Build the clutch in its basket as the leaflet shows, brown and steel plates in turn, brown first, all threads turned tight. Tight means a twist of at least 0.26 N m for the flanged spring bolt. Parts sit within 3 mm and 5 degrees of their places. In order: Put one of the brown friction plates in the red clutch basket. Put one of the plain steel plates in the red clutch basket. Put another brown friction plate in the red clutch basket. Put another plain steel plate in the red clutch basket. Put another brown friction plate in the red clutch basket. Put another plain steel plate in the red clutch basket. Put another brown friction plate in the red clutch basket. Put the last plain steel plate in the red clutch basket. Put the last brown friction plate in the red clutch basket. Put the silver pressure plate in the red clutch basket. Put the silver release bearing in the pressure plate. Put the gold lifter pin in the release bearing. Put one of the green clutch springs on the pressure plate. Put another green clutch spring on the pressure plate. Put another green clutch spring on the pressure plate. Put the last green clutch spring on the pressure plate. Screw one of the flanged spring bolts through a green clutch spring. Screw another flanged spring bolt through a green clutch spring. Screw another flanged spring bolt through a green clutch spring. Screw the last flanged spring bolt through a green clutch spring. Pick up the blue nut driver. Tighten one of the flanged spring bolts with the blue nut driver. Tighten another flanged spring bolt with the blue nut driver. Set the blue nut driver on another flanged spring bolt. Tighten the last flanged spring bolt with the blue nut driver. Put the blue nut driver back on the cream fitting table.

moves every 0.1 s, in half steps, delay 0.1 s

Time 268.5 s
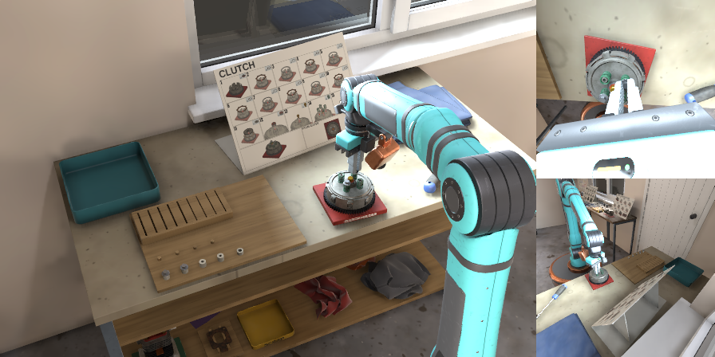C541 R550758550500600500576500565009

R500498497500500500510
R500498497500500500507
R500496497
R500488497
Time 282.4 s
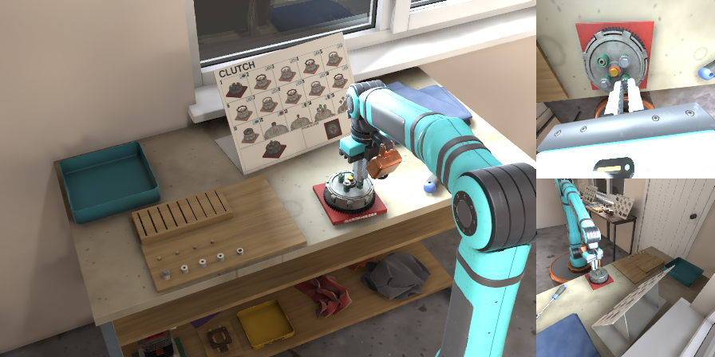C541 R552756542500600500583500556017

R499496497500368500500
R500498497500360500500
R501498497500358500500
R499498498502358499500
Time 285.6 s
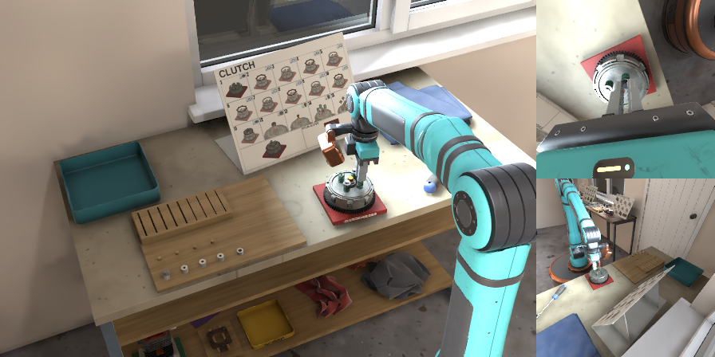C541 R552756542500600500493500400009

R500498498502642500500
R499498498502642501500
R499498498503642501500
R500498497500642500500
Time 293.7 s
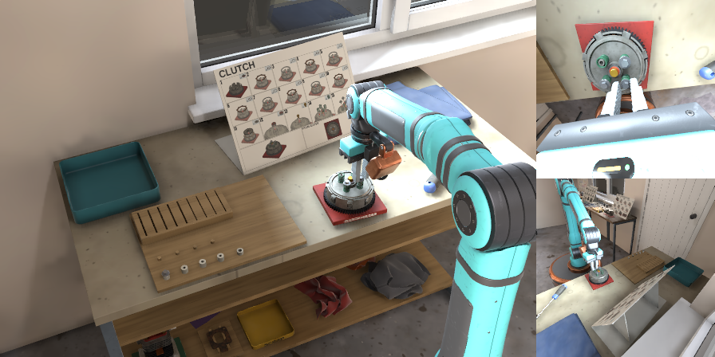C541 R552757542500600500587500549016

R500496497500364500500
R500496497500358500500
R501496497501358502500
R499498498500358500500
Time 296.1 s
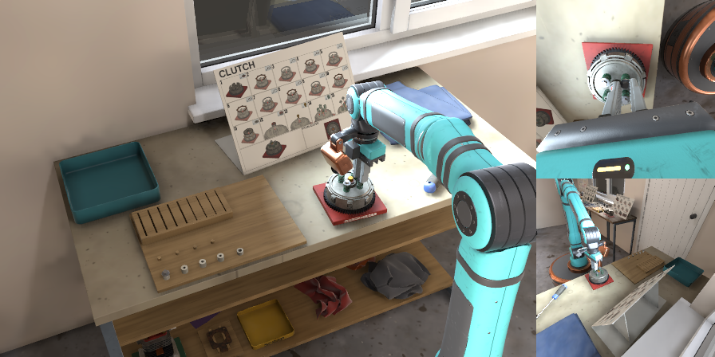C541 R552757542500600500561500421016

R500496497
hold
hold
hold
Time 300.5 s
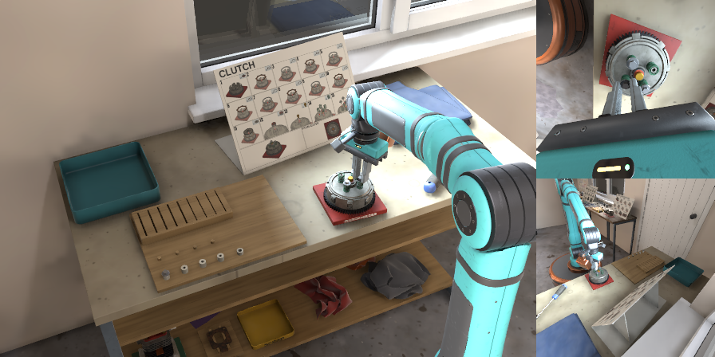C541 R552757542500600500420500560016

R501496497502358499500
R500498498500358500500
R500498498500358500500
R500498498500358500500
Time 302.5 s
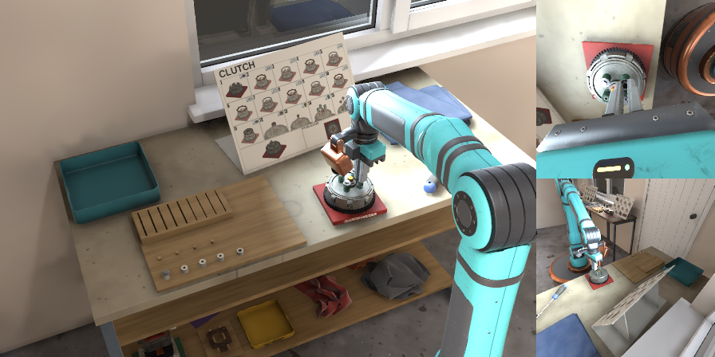C541 R552757542500600500546500411009

R501498498500642500500
R500498498500642500500
R500498498500642500500
R501498497500642500500
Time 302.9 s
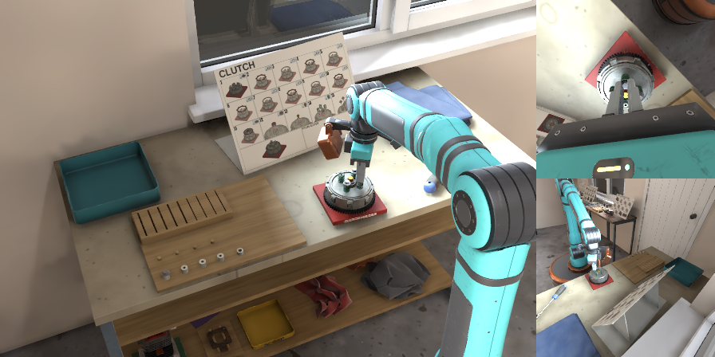C541 R552757542500600500465500406009

R501498497502642499500
R500498497501642499500
R499498497501642498500
R500498496500642500500
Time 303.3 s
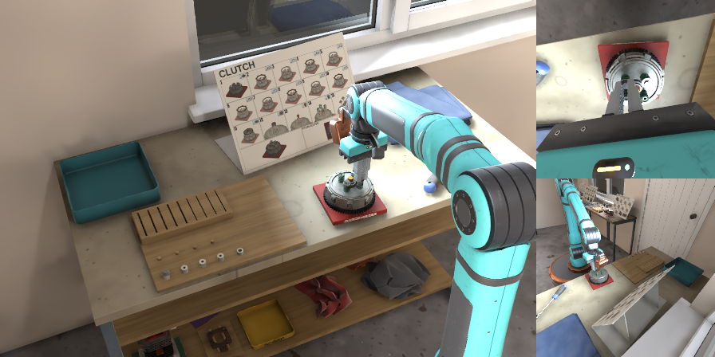C541 R552757542500600500404500473009

R501498496500642500500
R500498496500642500500
R499498496500642500500
R498498496500642500500
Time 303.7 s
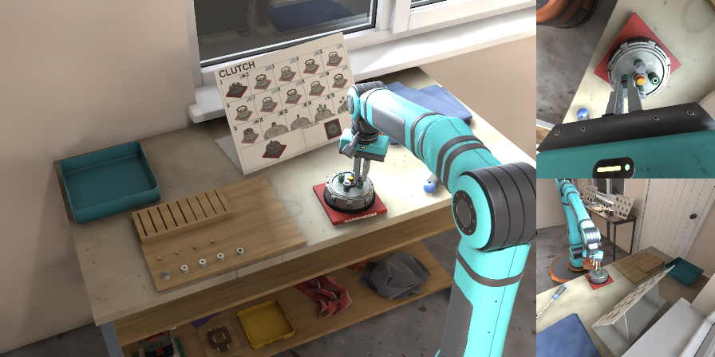C541 R553757542500600500415500553009

R499498496500642500500
R500498497500642500500
R499498497500642500500
R499498498500642500500
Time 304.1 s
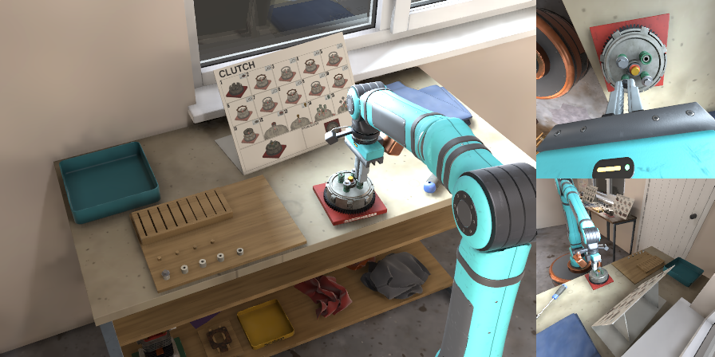C541 R553757542500600500471500596009

R498498498500642500500
R498498498500642500500
R499498498500642500500
R499498498499622503500
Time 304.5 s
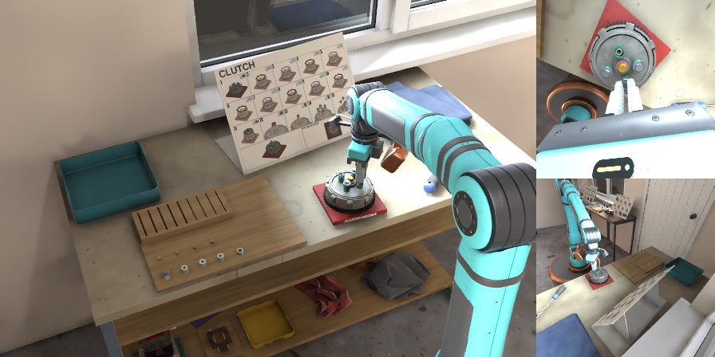C541 R553757542500600500552499586009

R499498499500578503500
hold
R498498499500510500500
hold
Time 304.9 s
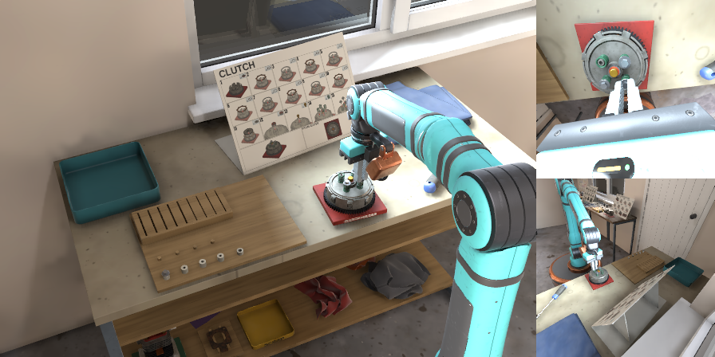C541 R552757542500600500589500546009

hold
R499498497
hold
hold
hold
R499498497500500500500
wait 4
R499498497502458501510
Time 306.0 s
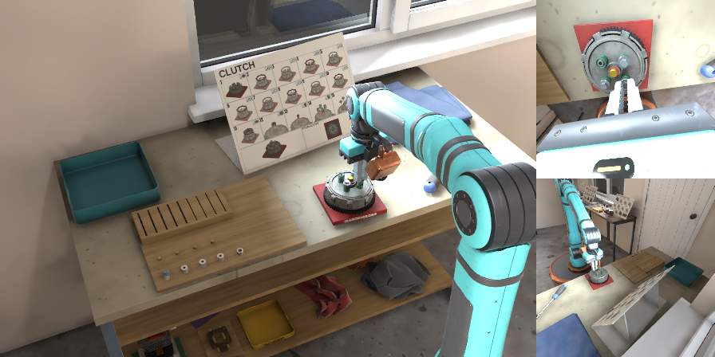C541 R552757542500600500589500546009

R498498499502418501507
R498498499500382500500
R498498499500370500500
R499498499500364500500
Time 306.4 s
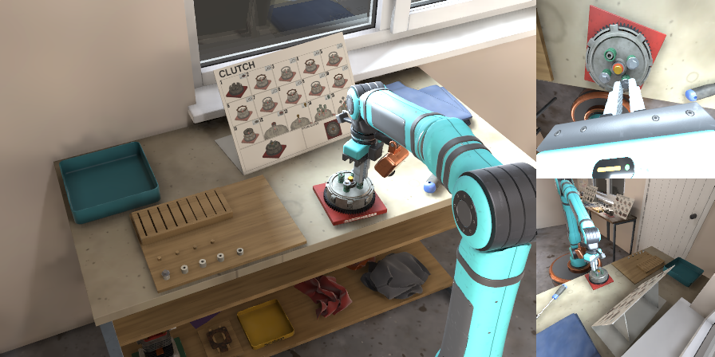C541 R552757542500600500560500580016

R501498497500362500500
R501496497500362500500
R500498498502362500500
R500498498502362500500
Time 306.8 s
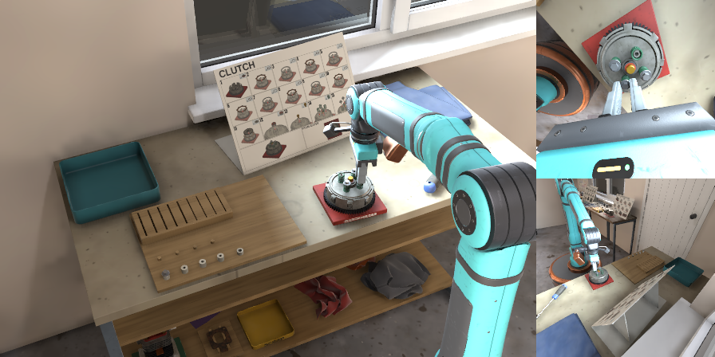C541 R552758542500600500474500596016

R501498496502362501500
R500496496500362500500
R500496497500362500500
R500496497500362500500
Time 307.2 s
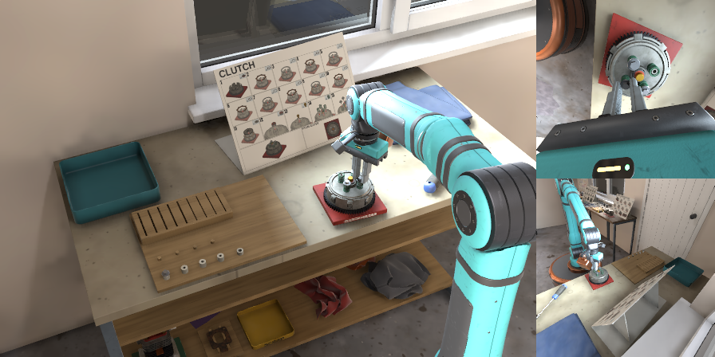C541 R552758542500600500417500556016

R501498497500362500500
R501498498500362500500
R500498498500364500500
R500498498500364500500
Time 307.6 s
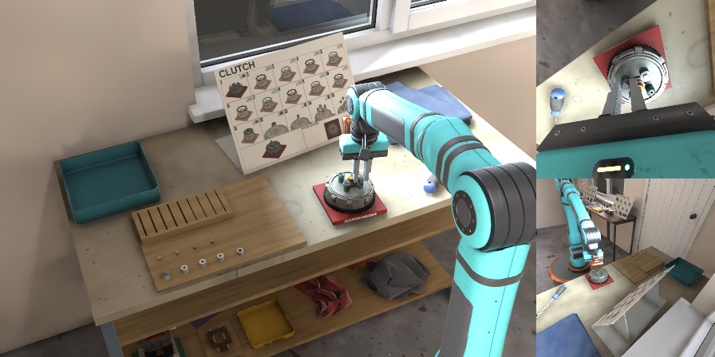C541 R552758542500600500402500479016

R499496497502362501500
R499496497502362501500
R500496497500362500500
R500498497500362500500
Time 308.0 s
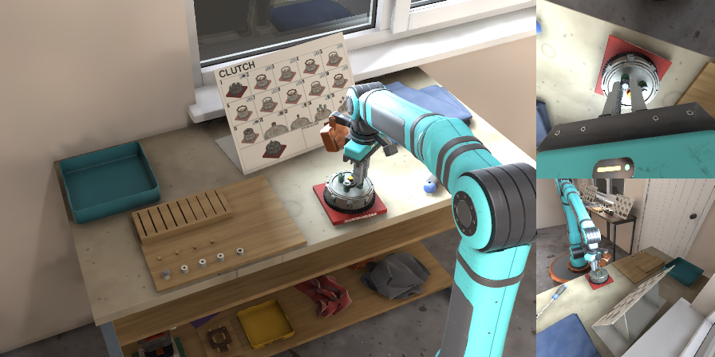C541 R552757541500600501456501410016

R500498500500362500500
R499498498500362500500
R500496498500364500500
R500498498500362500500
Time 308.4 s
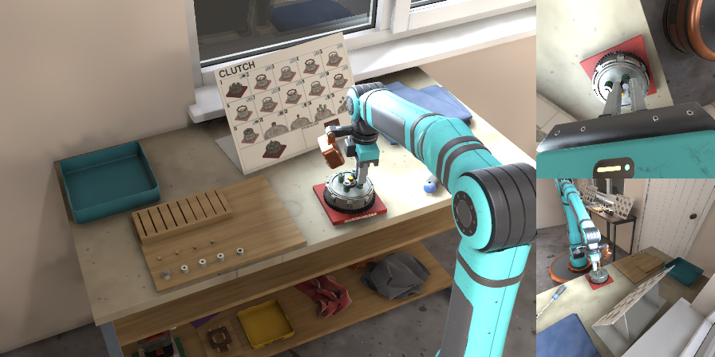C541 R552758542500600501525501403016

R501498498500366500500
R501498498498398499500
R500498497499446499484
R500496497500516500500
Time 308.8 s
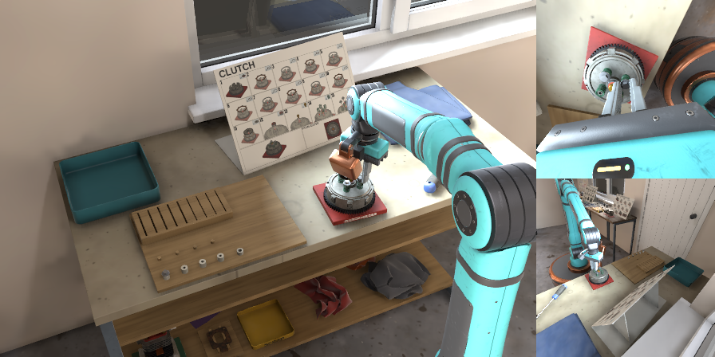C541 R552758542500600500583500444011

R499498498500578500500
R499498498500620500500
R500498497500638500500
R500498497500642500500
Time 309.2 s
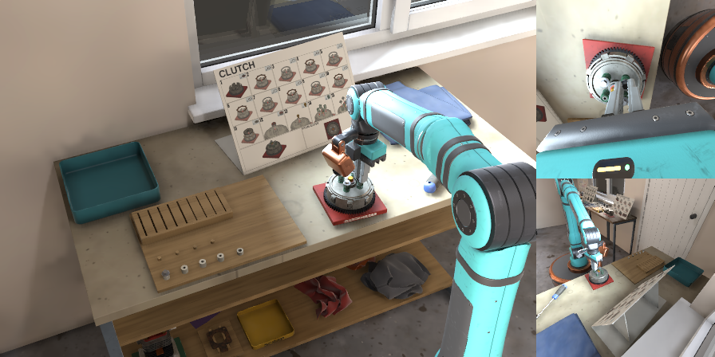C541 R552758542500600500551500414010

R499498497502644501500
R498498498502644500500
R500498498502644500500
R500498498500642500500
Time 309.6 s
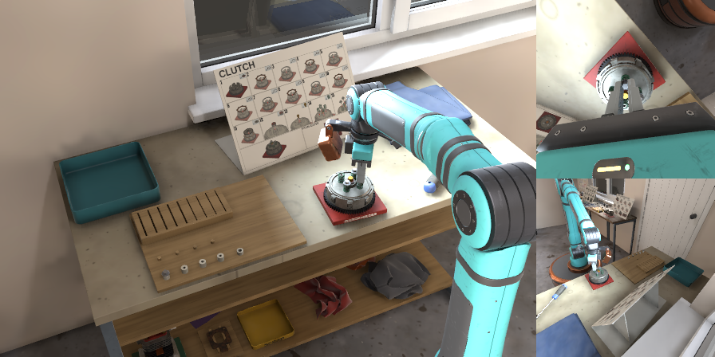C541 R552758542500600500470500405010

R499498498500642500500
R499498498500642500500
R500498497500644500500
R499498497502644501500
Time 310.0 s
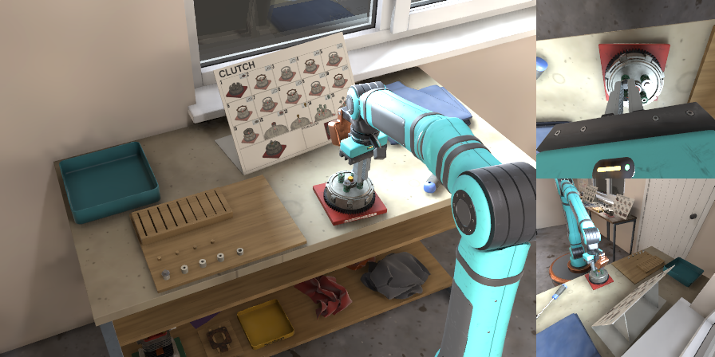C541 R552758542500600499409500458010

R499498497502644501500
R500498498500642500500
R500498498500642500500
R499498498500642500500
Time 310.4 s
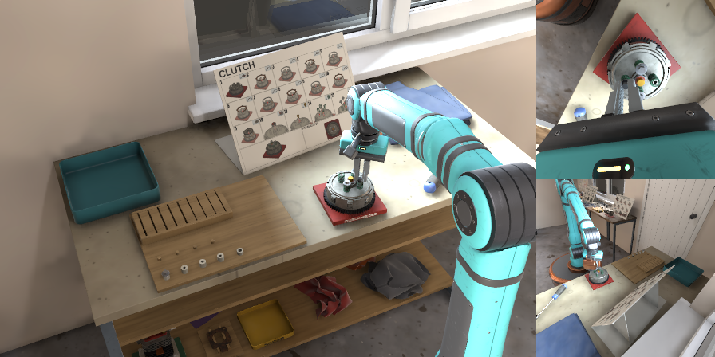C541 R552758542499600500408499540010

R499498498499644498500
R500498497499644498500
R500498497500642500500
R499498497500634500500
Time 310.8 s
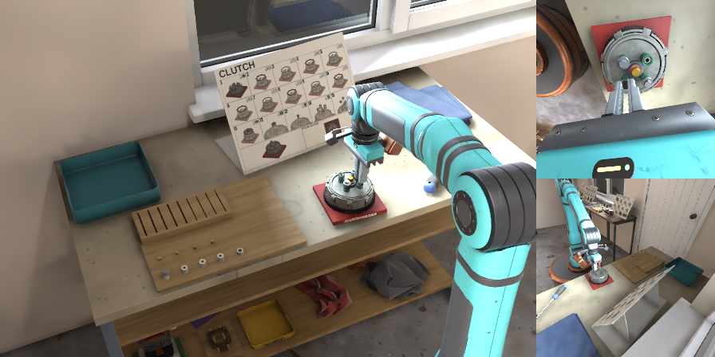C541 R552758542500600500478500598010

R498498498500622500500
R500498498500608500500
R500498498500594500500
R499498498500588500500
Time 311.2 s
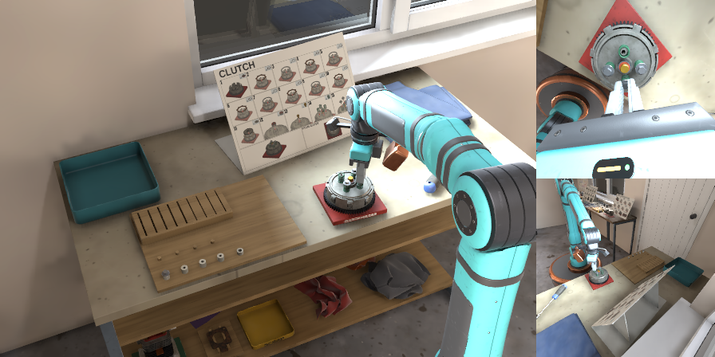C541 R552758542500600500537500593010

R499498498500584500500
R499498498500584500500
R500498497500580500500
R500498497500560500500
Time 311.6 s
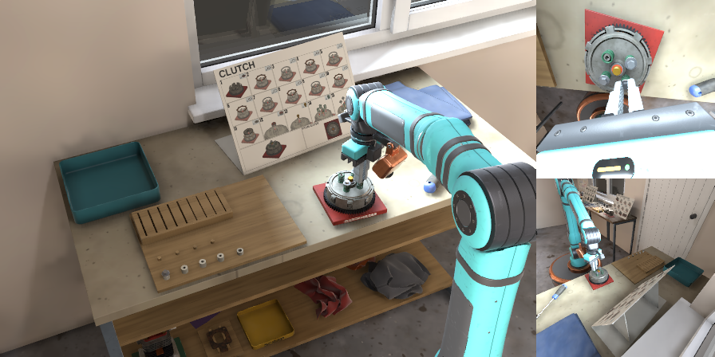C541 R552758542500600500580500559010

R500498497499534502500
hold
hold
R499498497502502501500
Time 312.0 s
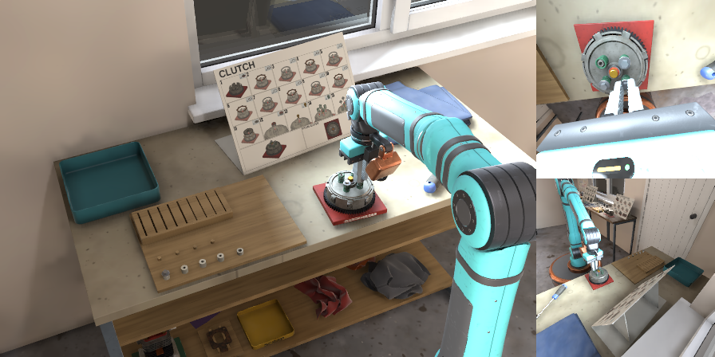C541 R552758542500600500588500547010

hold
hold
R499498497500500500500
R499498497500482500510
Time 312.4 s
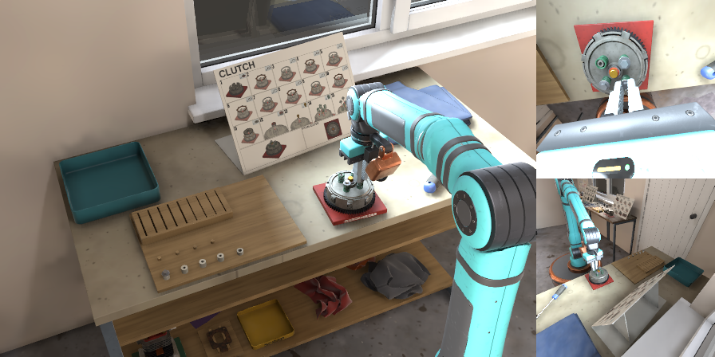C541 R552758542500600500589500546010

R499498497500440500506
R499498497500398500500
R501496498500370500500
R501496499500360500500
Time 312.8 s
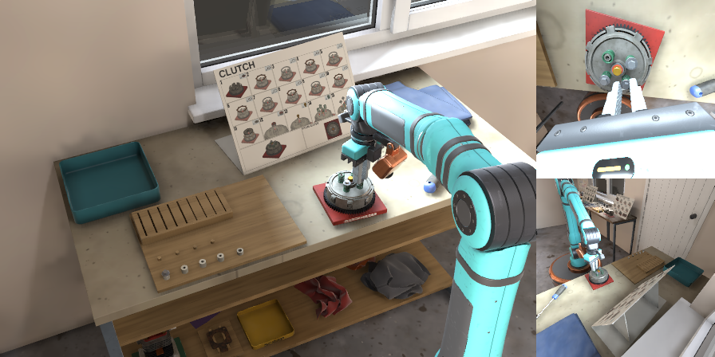C541 R552758542500600500566500575016

R500496497500356500500
R499498498502356499500
R499498496502356500500
R500498496502356500500
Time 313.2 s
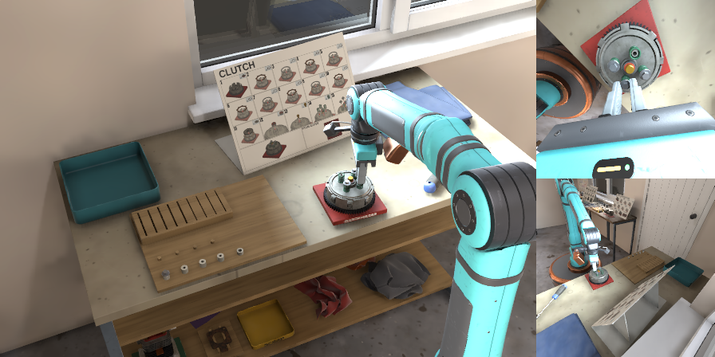C541 R552758542500600500488500599016

R501496496500356500500
R501496498500374500500
R500496500500418500500
R499498499500466500484
